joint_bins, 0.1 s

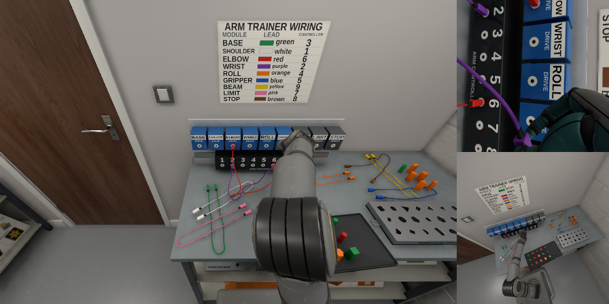R joints -65 22 -82 108 -130 -23 94, 557 -81 217, 28 -53 -80, 89 46 0, 2, tips 13 29 104, 14 50 105, 6 37 54. Torso joints 534. Base. Camera 25 158 667, 77 -1 -63, -1 -100 0

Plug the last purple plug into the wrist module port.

129 123 134 126 129 125 118 0 128 125 130 128 131 130 128 128 128 128 128 128 128
